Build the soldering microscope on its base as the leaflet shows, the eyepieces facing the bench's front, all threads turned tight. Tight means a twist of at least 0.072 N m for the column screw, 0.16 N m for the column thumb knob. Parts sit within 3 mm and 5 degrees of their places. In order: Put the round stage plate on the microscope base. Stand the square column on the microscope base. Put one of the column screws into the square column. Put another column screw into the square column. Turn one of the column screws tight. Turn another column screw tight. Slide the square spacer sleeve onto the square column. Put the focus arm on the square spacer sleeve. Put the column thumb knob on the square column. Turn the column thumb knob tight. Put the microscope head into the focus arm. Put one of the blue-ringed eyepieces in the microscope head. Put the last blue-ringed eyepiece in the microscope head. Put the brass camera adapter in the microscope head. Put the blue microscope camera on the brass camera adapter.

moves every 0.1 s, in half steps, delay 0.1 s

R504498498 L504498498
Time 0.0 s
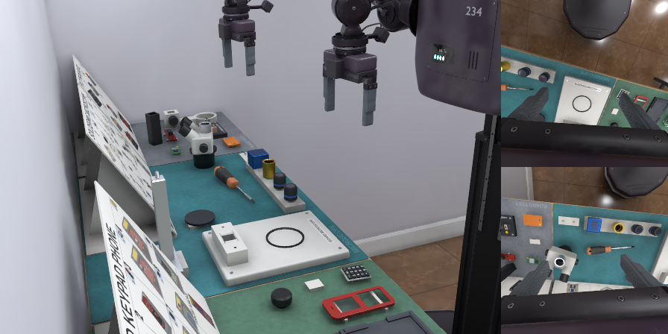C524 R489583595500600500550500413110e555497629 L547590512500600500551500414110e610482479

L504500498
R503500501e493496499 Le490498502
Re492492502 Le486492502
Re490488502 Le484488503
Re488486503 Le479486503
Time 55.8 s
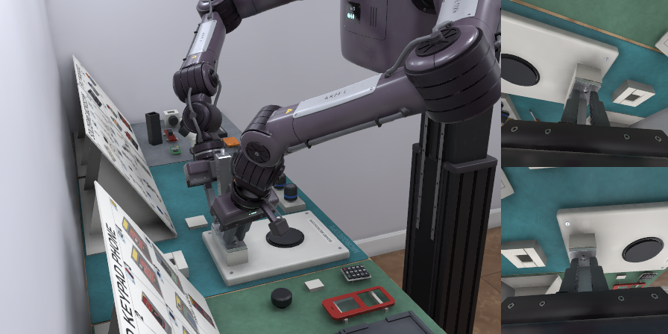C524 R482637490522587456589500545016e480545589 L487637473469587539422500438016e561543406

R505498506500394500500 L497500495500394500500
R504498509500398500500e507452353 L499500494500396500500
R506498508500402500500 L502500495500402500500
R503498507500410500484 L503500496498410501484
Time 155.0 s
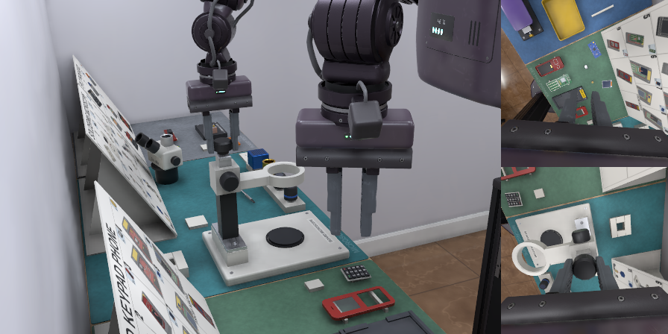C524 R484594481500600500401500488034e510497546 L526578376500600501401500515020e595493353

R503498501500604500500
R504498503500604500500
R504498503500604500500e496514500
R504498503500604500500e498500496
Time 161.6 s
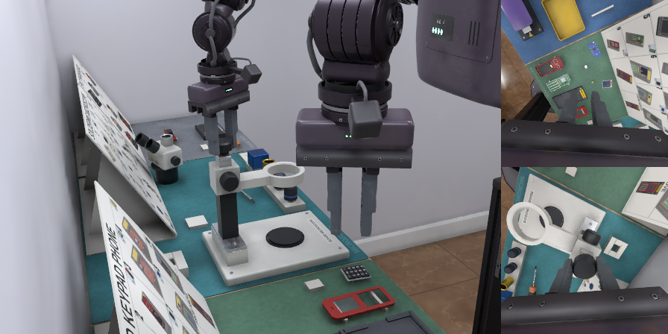C524 R485594481500600500435500424035e511494545 L526578376500600501401500515020e595493353

R501500502500508500490
R501500502500544500500
R501500502500584500500
R501500502500602500500
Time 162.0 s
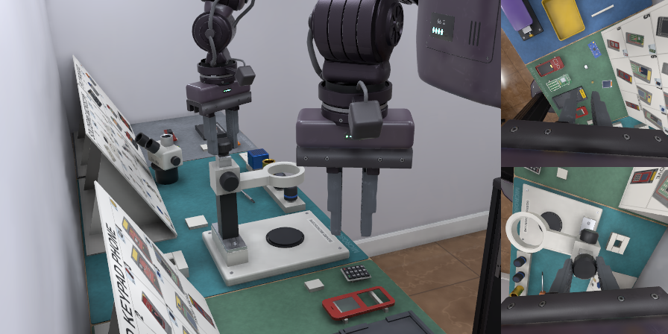C524 R485594481500600500419500441035e511495545 L526578376500600501401500515020e595493353

R501500502500604500500
R503500501500604500500
R503500501500604500500e495514498
R504500503500604500500
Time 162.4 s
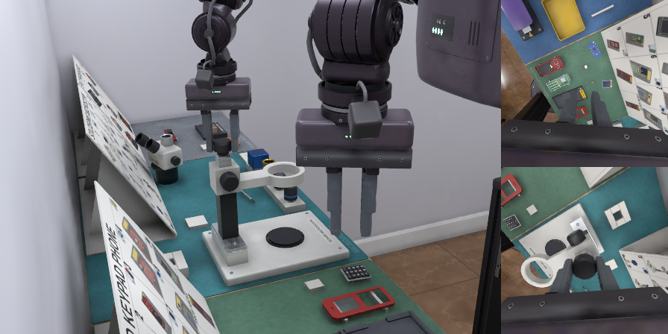C524 R484594481500600500402500518035e509500547 L526578376501600501401500515020e595493353

R504498503500604500500e498500496
R504498503500604500500
R504498503500604500500e497508499
R503498501500604500500e498496492
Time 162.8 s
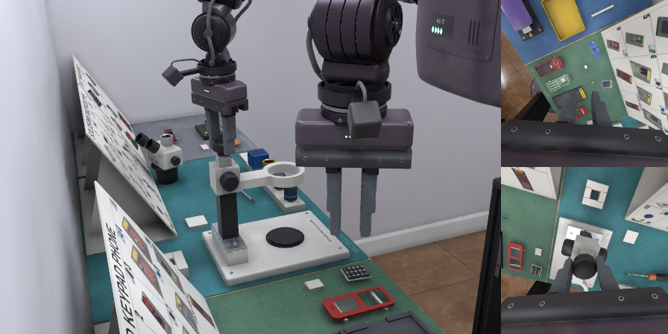C524 R484594481500600500445500583035e509501547 L526578376501600501401500515020e595493353

R504498500500604500500e499494494
R504498500500606500500
R504498500500604500500e498500492
R504498500500604500500e499494494
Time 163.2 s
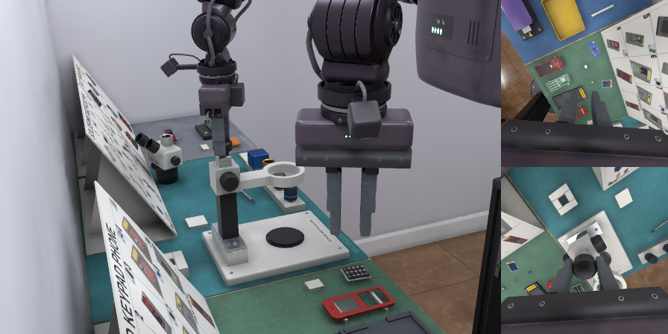C524 R484594481500600500532500595035e509501547 L526578376501600500401500515020e595493353

R504498500500604500500e497502495
R504498500500604500500e498498492
R504498500500604500500
R504498500500604500500e496508497
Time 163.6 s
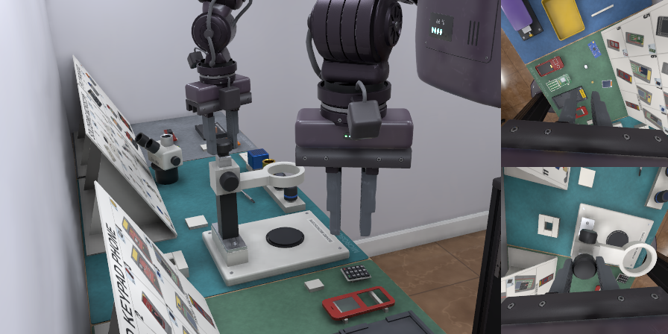C524 R484594481500600500586500552035e509501547 L526578376501600500401500515020e595493353

R504498498500604500500e498494492
R504498498500604500500
R502498499500604500500e497506499
R502498499498606501500e500496496
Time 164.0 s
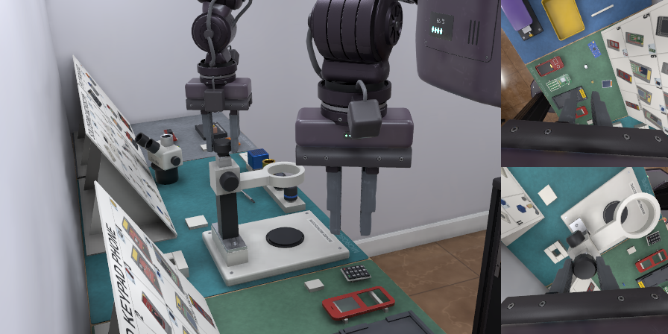C524 R484594481500600500597500475035e509501547 L526578376500600500401500515020e595493353

R502498499500606500500
R502498499500604500500e496510495
R502498499498596501500
R502498499498560501500
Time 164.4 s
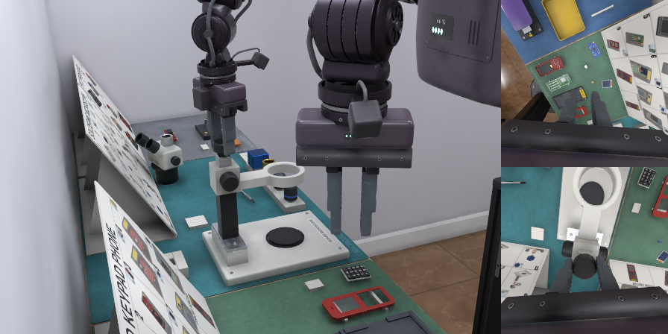C524 R485594481501600500549500413035e509502547 L526578376501600500401500515020e595493353

hold
hold
R502498499500500500500
hold
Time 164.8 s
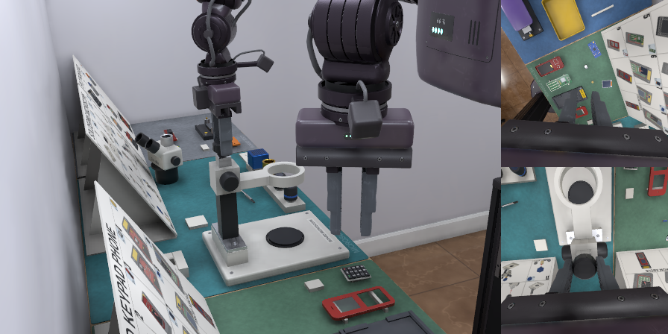C524 R485594481501600500533500406035e509503548 L526578376500600500401500515020e595493353

hold
R502498499500500500511
hold
hold
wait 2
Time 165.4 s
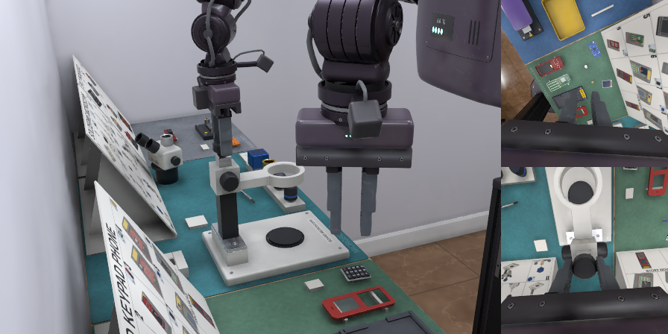C524 R485594481501600500533500406043e509503548 L526578376501600500401500515020e595493353

hold
R502498504501492502500
R502498504500456500500
R504498503500416500500e502486495
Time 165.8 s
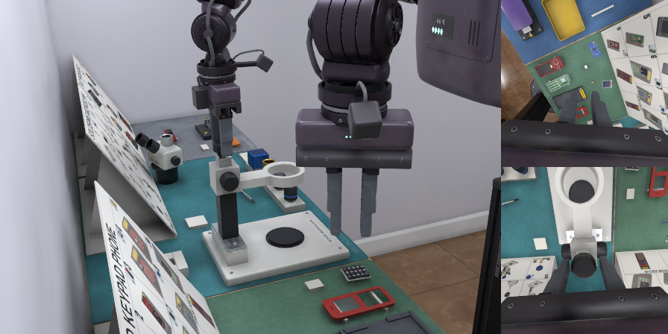C524 R484594481500600500540500408046e509503547 L526578376501600501401500515020e595493353

R504500503500398500500
R503498501500396500500
R501498502500396500500e502482490
R501498502500396500500
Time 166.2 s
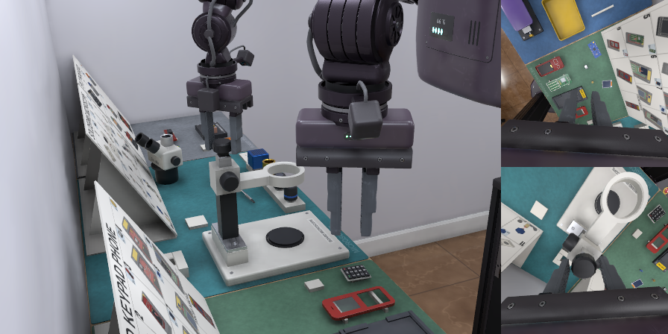C524 R485594481500600500592500462046e509500547 L526578376501600501401500515020e595493353

R503500501500396500500e503480488
R503500501498396501500
R501498502500396500500
R502498504500396500500
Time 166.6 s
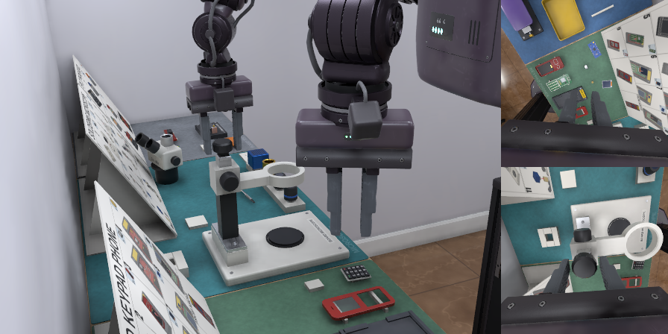C524 R485594481500600500587500550046e511495545 L526578376501600501401500515020e595493353

R503498501500396500500e499496494
R503498501500396500500
R501500502500396500500e498504496
R503500501500396500500
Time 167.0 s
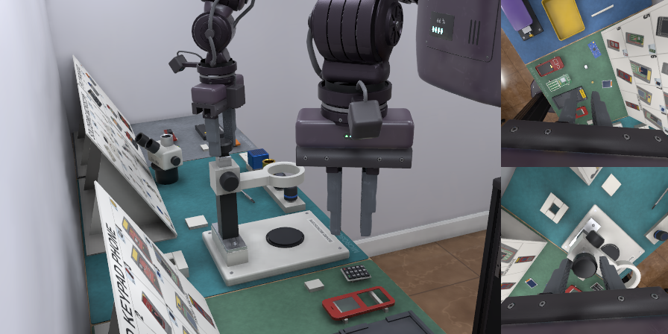C524 R484594481500600500534500594046e511494544 L526578376500600501401500515020e595493353

R503498501500396500500e497502495
R503498501498396501500
R502500504498396501500
R502498504500396500500e496506497
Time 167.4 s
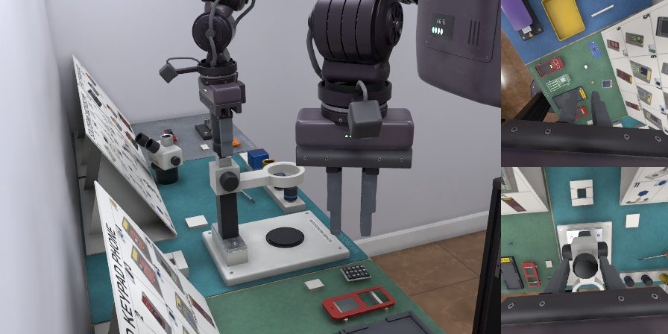C524 R484594481500600500447500585046e511493544 L526578376500600501401500515020e595493353

R503498501500396500500
R503500501500396500500e496506497
R503498501500396500500
R501498502500396500500e497502495
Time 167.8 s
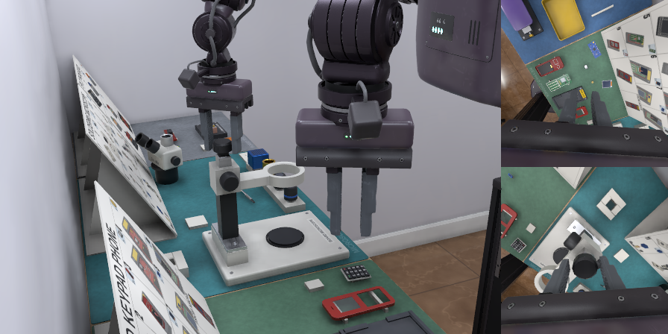C524 R485594481500600500405500530046e511494545 L526578376501600501401500515020e595493353

R501498502500396500500e496508497 L503498501
R504500503500396500500
R503500501500396500500e497502495
R503498501500404500500
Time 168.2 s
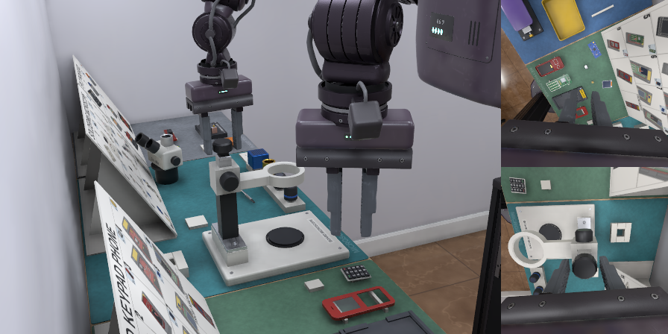C524 R485594481500600500412500452046e511494545 L526578376501600501401500515020e595493353

R501500502500442500500
R501498502500480500500
hold
R503498501500500500460
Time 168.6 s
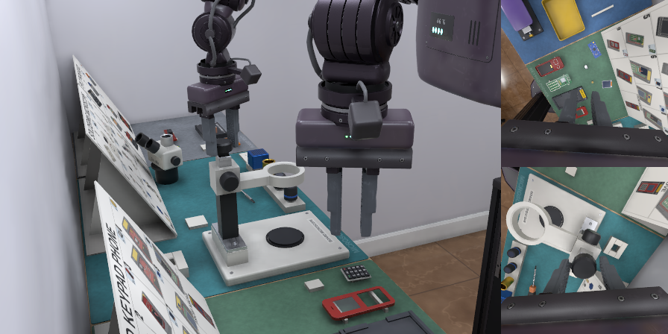C524 R484594481500600500435500424046e511494544 L526578376500600501401500515020e595493353

R503500501500500500460
R504500503500500500460
hold
R501498502
R501498502500502500465
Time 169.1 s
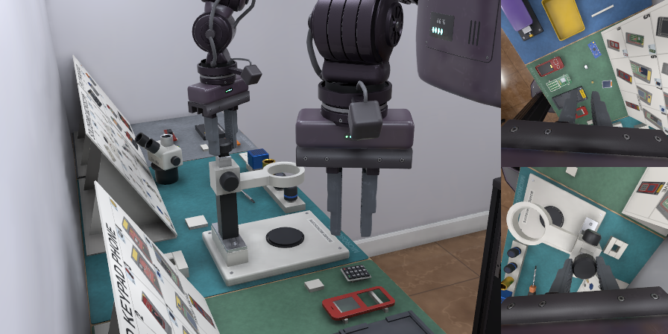C524 R485594481500600500435500424035e511494544 L526578376501600501401500515020e595493353

R501498502498508501500
R501498502498544501500
R501498502500584500500
R501498502500602500500
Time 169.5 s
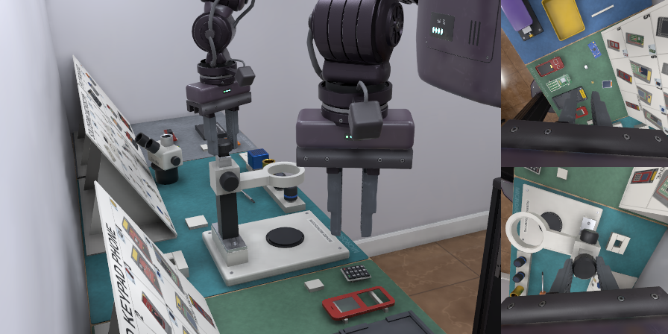C524 R485594481500600500419500442034e511495545 L526578376500600501401500515020e595493353

R501498502500604500500
R503498501501604502500
R503498501501604502500
R503498501500604500500
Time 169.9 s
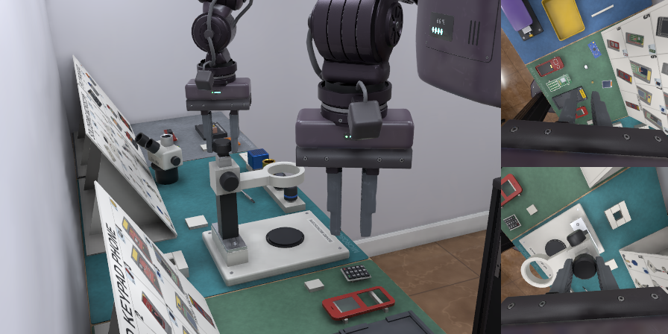C524 R484594481500600500402500518034e509500546 L526578376501600501401500515020e595493353

R504498503500604500500e498502496
R504498503500604500500e501490493
R504498503500604500500
R503498501501604502500e497502495
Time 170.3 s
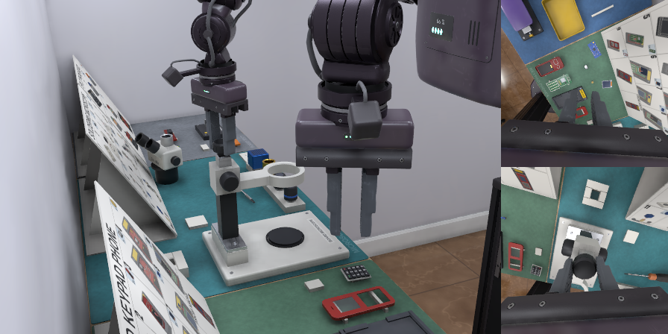C524 R484594481500600500445500583034e509501547 L526578376501600501401500515020e595493353

R503498501500606500500e498496492
R504496500500604500500
R504496500500604500500e498498492
R504496500500604500500
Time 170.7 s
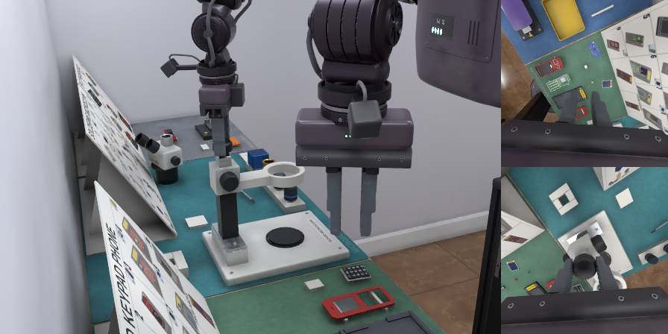C524 R484594481500600500532500595034e509501547 L526578376501600500401500515020e595493353

R504496500500604500500e497506493
R504496500500606500500e498494487
R504496500500604500500
R504496500500604500500e496508495
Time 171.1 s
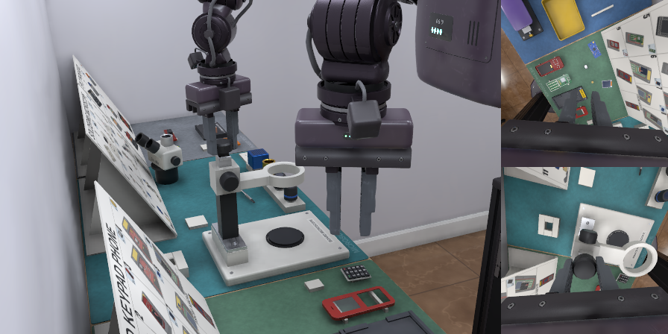C524 R484594481500600500586500552034e509501547 L526578376501600500401500515020e595493353

R504496498500604500500e498496490
R504496498500604500500e498496492
R502496499500604500500e498502496
R502496499500606500500e498496492
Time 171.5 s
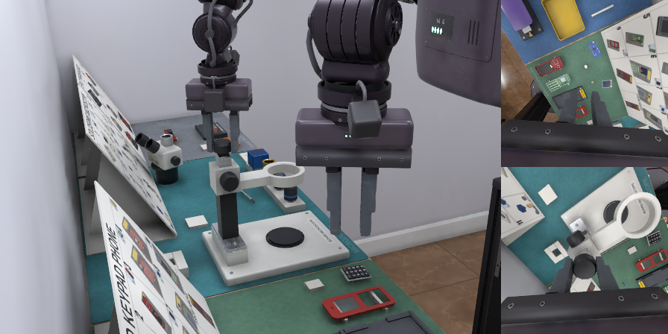C524 R484594481500600500597500474034e509501547 L526578376501600500401500515020e595493353

R502496499500604500500
R502496499500604500500e496510497
R502496499500598500500
R502496499500560500500
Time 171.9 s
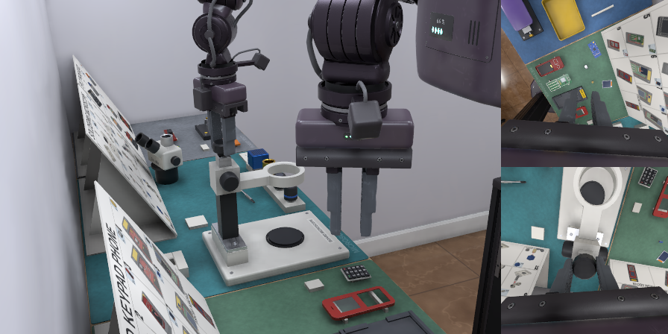C524 R485594481500600501549500413034e509502547 L526578376501600500401500515020e595493353

R502496499498520501500
hold
hold
R502496499500500500512
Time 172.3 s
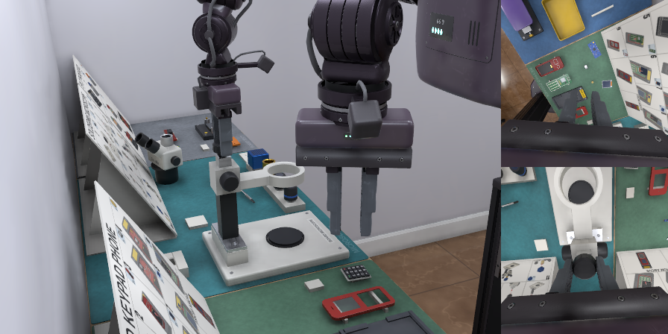C524 R485594481500600500533500406034e509503548 L526578376501600500401500515020e595493353

hold
hold
hold
hold
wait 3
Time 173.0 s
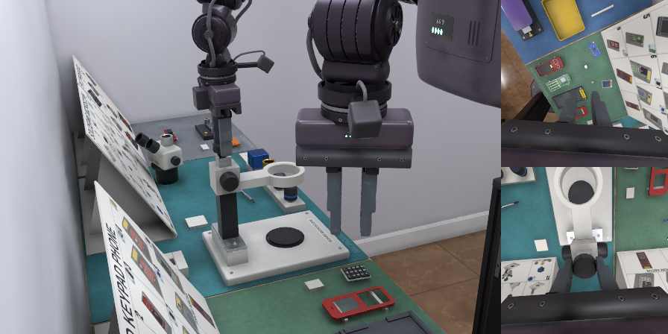C524 R484594481500600500533500406042e509503547 L526578376501600500401500515020e595493353

hold
hold
R502500504500492500500
R502500504500456500500
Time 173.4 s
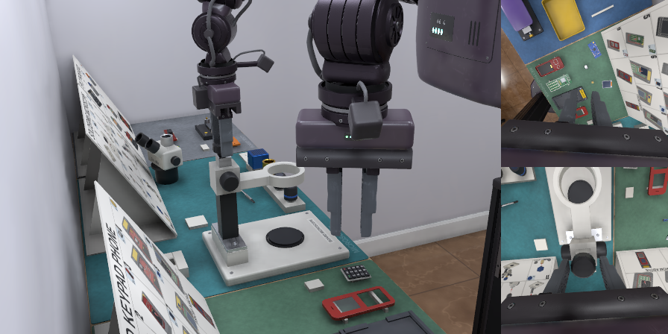C524 R484594481500600501534500406046e509503547 L526578376501600501401500515020e595493353

R504498503500418500500e501486493
R504498503500402500500
R503498501500400500500e502482490
R501500502500398500500
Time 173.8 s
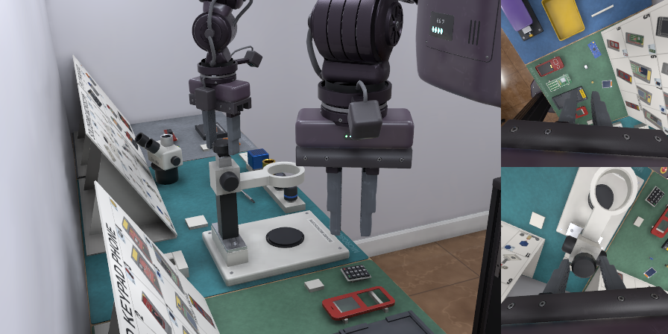C524 R485594481500600500582500443046e509501547 L526578376500600501401500515020e595493353

R500498500500398500500
R503498501500400500500e503482488
R501498502500400500500
R502498504500398500500
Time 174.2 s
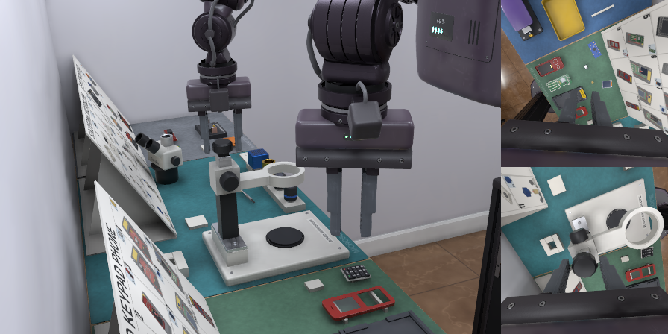C524 R484594481500600500599500517046e510497546 L526578376501600501401500515020e595493353

R504498503500398500500
R503500501500400500500
R503500501500400500500e500494491
R503498501500398500500e497506499
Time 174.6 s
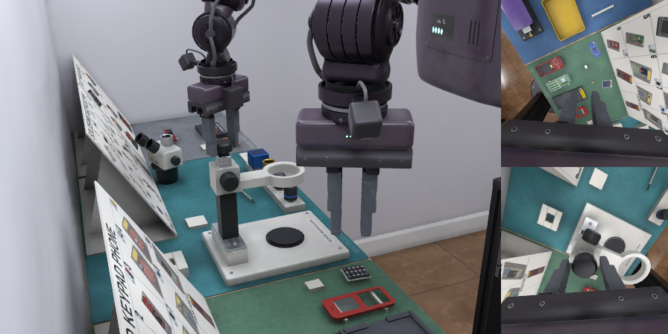C524 R484594481500600500558500581046e511494544 L526578376500600501401500515020e595493353

R503498501500398500500
R502500504500398500500e498500496
R501498502500398500500e497506499
R503498501500400500500
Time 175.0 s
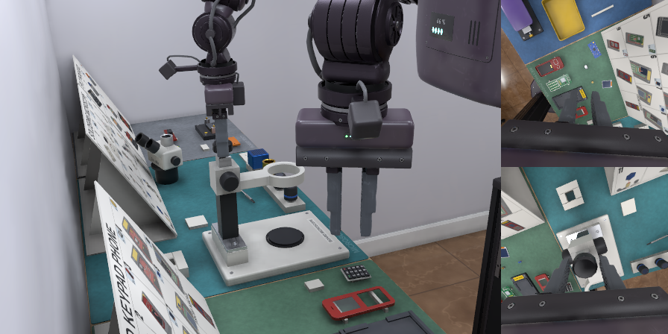C524 R485594481500600500483500598046e511494544 L526578376500600501401500515020e595493353

R503498501500400500500e497506499
R503498501500398500500
R501500502500398500500
R501500502500398500500e496504497
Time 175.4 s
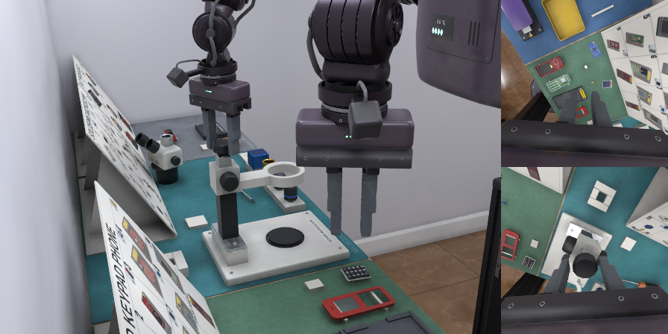C524 R484594481500600500413500549046e511494544 L526578376501600501401500515020e595493353

R504498503500400500500
R504498503500400500500e499500498
R501498502500398500500
R501500502500398500500e497502495
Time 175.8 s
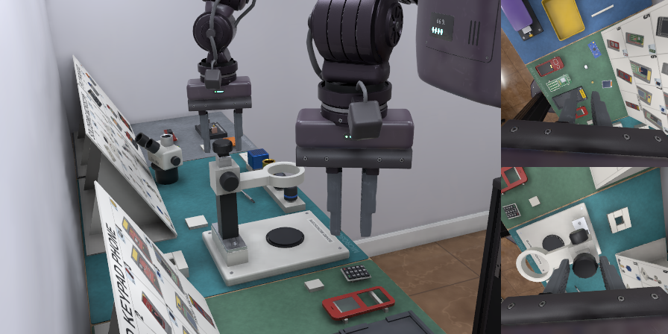C524 R485594481500600500401500483046e511494545 L526578376501600501401500515020e595493353

R503498501500406500500e496512500
R503500501500442500500
hold
R501498502500498500500
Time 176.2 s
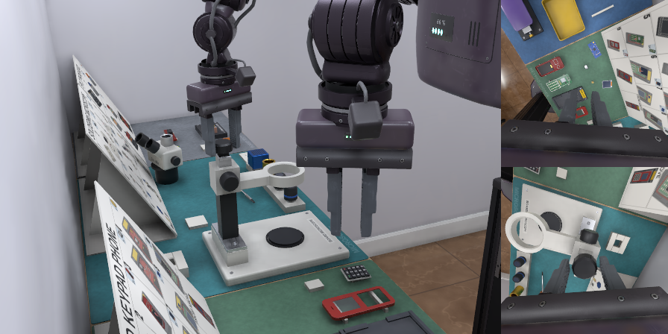C524 R485594481500600500425500434046e511495545 L526578376501600501401500515020e595493353

R501498502500500500460
R503498501500500500460
R503498501500500500460
hold
hold
